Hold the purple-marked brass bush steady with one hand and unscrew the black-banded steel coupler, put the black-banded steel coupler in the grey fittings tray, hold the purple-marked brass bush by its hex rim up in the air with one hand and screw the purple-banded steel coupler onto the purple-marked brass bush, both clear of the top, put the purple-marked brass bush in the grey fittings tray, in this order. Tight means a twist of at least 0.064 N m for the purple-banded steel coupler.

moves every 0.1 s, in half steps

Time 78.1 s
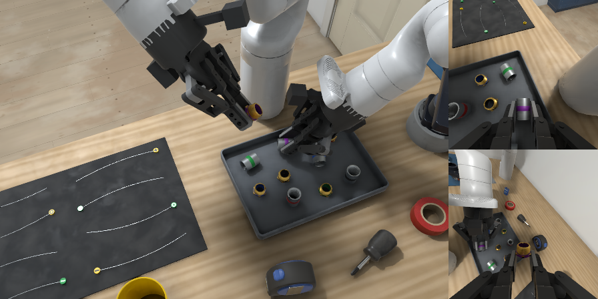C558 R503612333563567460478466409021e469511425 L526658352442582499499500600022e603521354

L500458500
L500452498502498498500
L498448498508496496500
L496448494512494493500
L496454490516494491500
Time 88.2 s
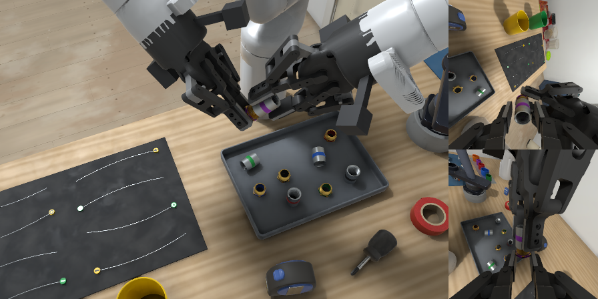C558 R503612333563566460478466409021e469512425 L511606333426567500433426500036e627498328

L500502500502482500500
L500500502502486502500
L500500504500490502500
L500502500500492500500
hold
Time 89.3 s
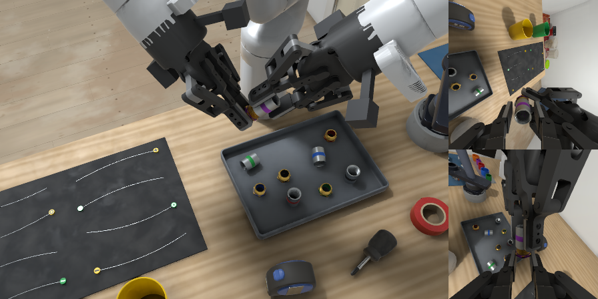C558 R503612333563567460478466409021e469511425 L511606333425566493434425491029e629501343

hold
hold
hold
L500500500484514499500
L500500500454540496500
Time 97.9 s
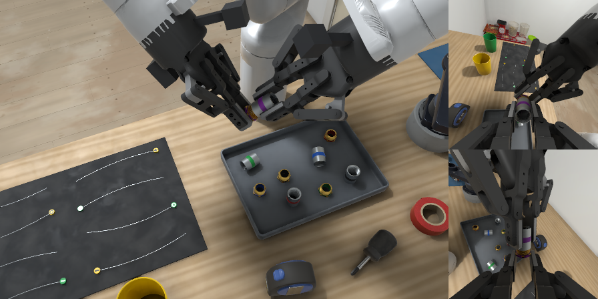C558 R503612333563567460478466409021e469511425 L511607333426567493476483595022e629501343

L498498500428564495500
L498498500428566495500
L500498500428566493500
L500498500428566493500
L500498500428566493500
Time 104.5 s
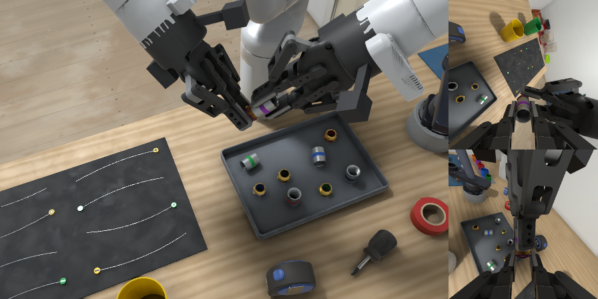C558 R503612333563567460478466409021e469512426 L511607333426566493434428521022e629501343

L500498500426564492500
L500498500426564492500
L500500498428564495500
L500500498428566495500
L500498500426566492500
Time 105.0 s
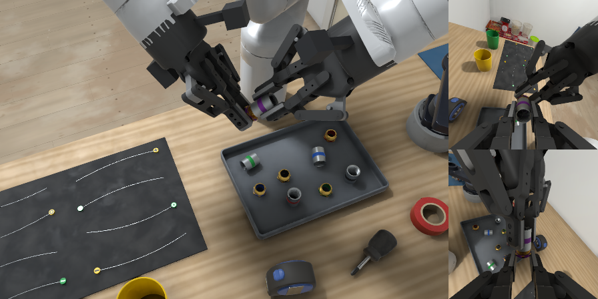C558 R503612333563567460478466409021e469511425 L511607333426567493470476592022e629501343

L500498500426564492500
L500498500426566494500
L500498500428566495500
L500498500428566495500
L500498500426564494500
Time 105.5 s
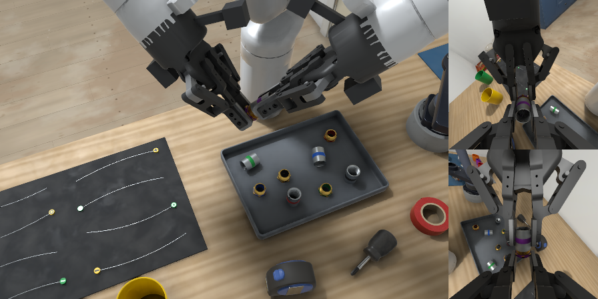C558 R503612333563567460478466409021e469511426 L511607333426566493533545583022e629501343

L500498500426564492500
L500498500426566492500
L500498500428566493500
L500498500428564493500
L500498500426564492500
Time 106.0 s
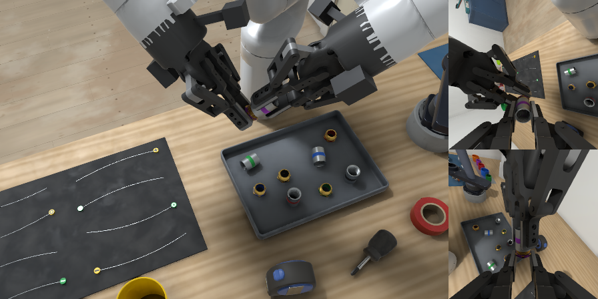C558 R503612333563566460478466409021e469512426 L511607333426567493567575501022e629501343

L500500500426566492500
L500500500428566493500
L500500500428564493500
L500498500426564492500
L500500500426566492500
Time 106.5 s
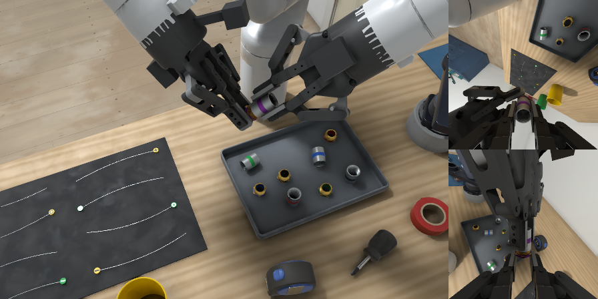C558 R503612333563566460478466409021e469512426 L511607333426566493542539418022e629501343

L500500500428566493500
L500500500432560493510
L500500500458536496500
L500500500486512499500
L502502500
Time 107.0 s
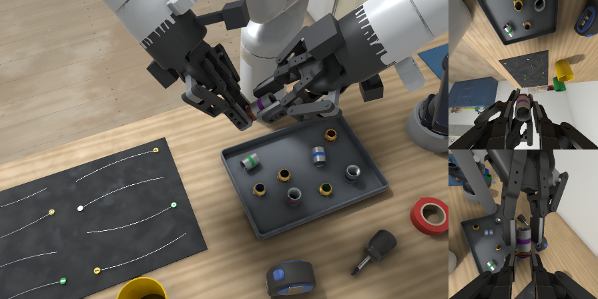C558 R503612333563567460478466409021e469512426 L511606334425566493509499400032e629501343

hold
L500500500
hold
hold
hold
L500500500530474503500
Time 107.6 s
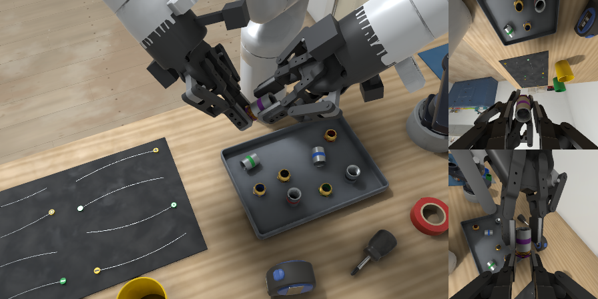C558 R503612333563567460478466409021e469512425 L511607333425566493510500400032e629501344

L500500500562446505500
L500500500572436507500
L500498498574434508500
L502502502574434508500
L498496498574434508500
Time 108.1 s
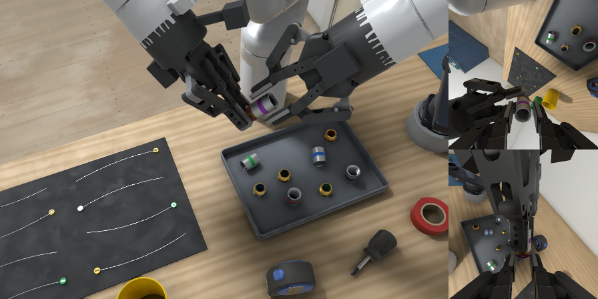C558 R503612333563567460478466409021e469512425 L511606333425566492558558443032e629501343

L500502504574436508500
L500498498574434508500
L502500502574436508500
L500498498574434510500
L500500500574434508500
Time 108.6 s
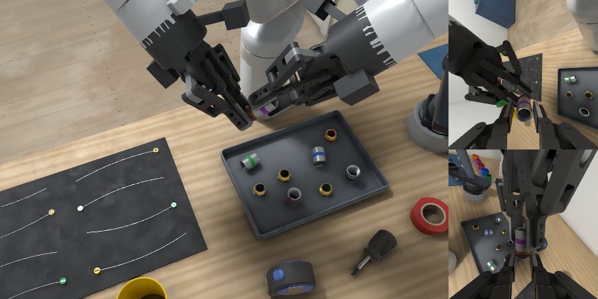C558 R503612333563567460478466409021e469512426 L511606333425566493560571536032e629501343

L500502500574436508500
L500500500574434508500
L502500500572434507500
L500498502572436507500
L500500500574436508500
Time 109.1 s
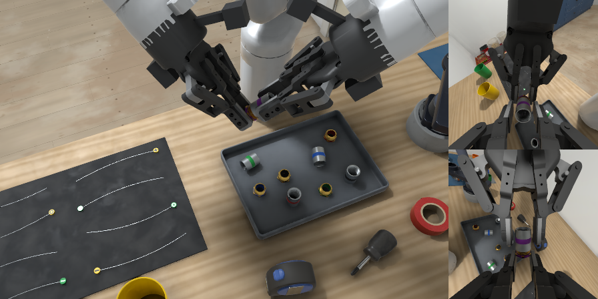C558 R503612333563567460478466409021e469512426 L511607334426566493510522597032e629501343

L498500498574434508500
L500500500574434508500
L500500500572434507500
L502500500572434507500
L500500500574436508500
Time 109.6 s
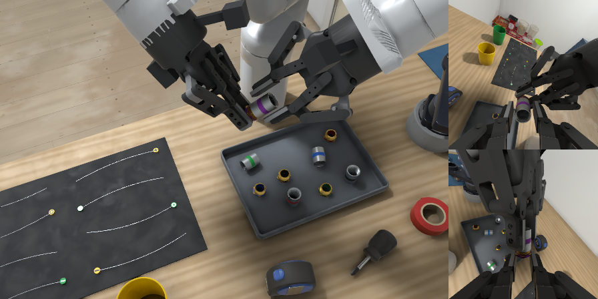C558 R503612333563567460478466409021e469512426 L511606333425566492450453573032e630501344

L500500500574436508500
L500500498574434508500
L500500502574436508500
L500500498574434508500
L500500498572434505500
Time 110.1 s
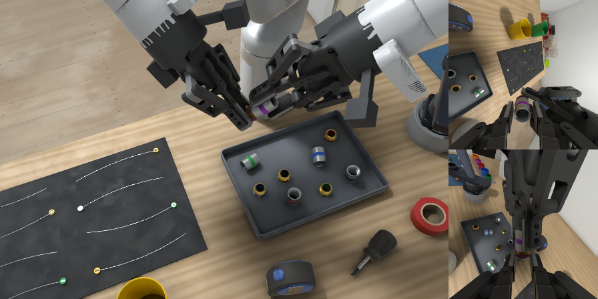C558 R503612333563567460478466409021e469512426 L511606333425566493434425494032e629501342

L500500500572436505500
L500500502570440507500
L500500500544460504500
L500500500516486501500
hold
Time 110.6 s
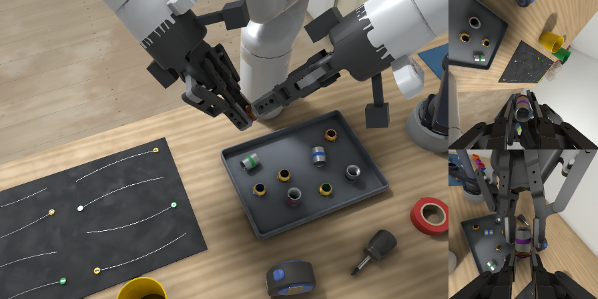C558 R503612333563567460478466409021e469512426 L511606334426566493459446427032e630501345

L500500498498500500468
hold
hold
hold
hold
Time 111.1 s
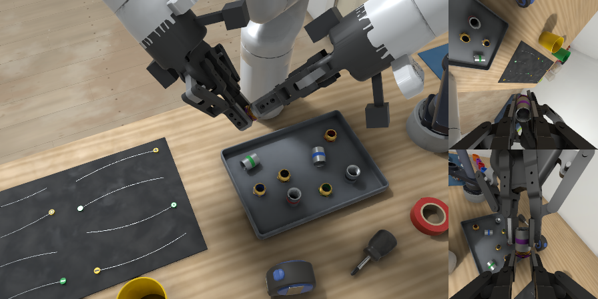C558 R503612333563567460479466409021e469512425 L511606334426566492459445427022e630502346

hold
L500500498498502500500
L500500498474524497500
L500500500444550495500
L498500500430564495500
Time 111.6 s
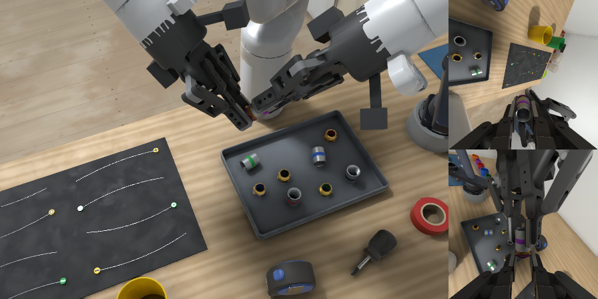C558 R503612333563567460478466409021e469512426 L511607334425566493442430459022e630501344

L498500500426566492500
L500498500426566492500
L500500500426566492500
L498500498426564492500
L498500500426564492500
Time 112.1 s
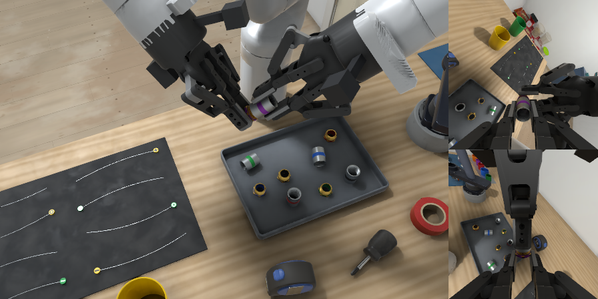C558 R503612333563566460478466409021e469512426 L511607334426567492440439552022e629501344

L500500500428566495500
L500500500428566495500
L500498500428564493500
L498498500426564492500
L498500500426566492500
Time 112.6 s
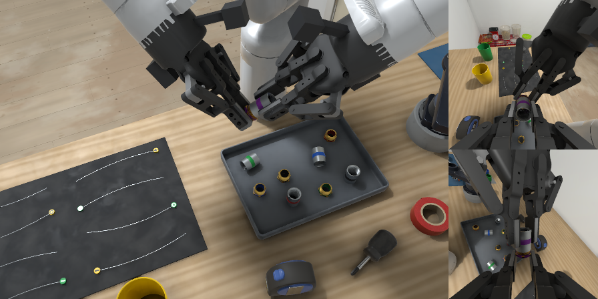C558 R503612333563566460478466409021e469512426 L511607334426567493491501600022e629501344

L498500500426566492500
L500500500428566493500
L500500500428566493500
L500500500426564492500
L498500500426564492500
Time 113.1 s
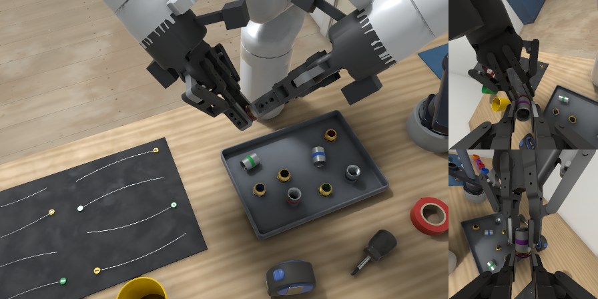C558 R503612333563567460479466409021e469512426 L511607334426567492550563560022e629501343

L498500500428566493500
L498500500428566493500
L500500500426564492500
L500500500426564492500
L500500500426566492500
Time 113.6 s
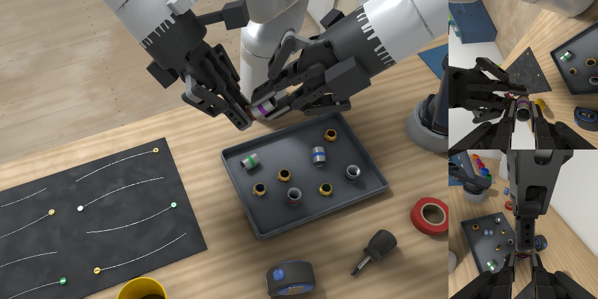C558 R503612333563567460479466409021e469512426 L511607333426566493565569468022e629501343

L500500500428566493500
L498500500428564493500
L498500500426564492500
L500500500426564492500
L500500500428564493510
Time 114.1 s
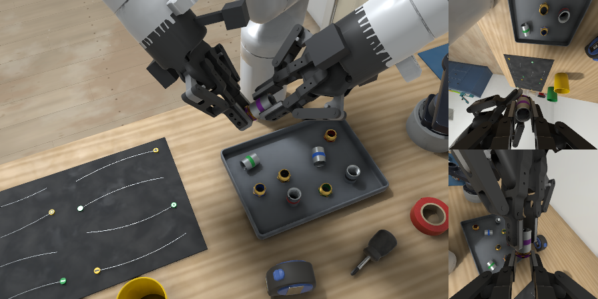C558 R503612333563567460479466409021e469512426 L511607333426567493523515404022e629501342

L500500500452542496500
L500500500482516499500
hold
hold
hold
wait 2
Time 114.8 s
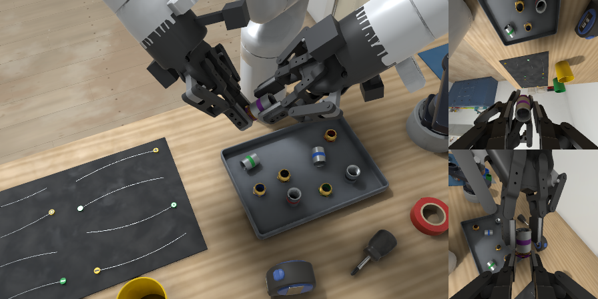C558 R503612333563567460478466409021e469512426 L511607333425566493510501401032e629501343

L500500500530472503500
L500500500560446507500
L500500500570440507500
L500500498570438507500
L500498498570438507500
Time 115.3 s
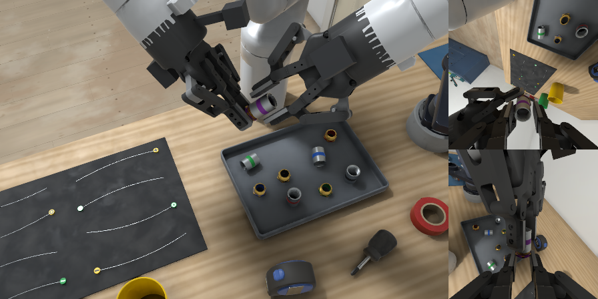C558 R503612333563567460478466409021e469512426 L511607333425566492550548427032e629501344

L500498502570440507500
L500498498568438507500
L500500500568440505500
L500502502570440507500
L498498498570438507500
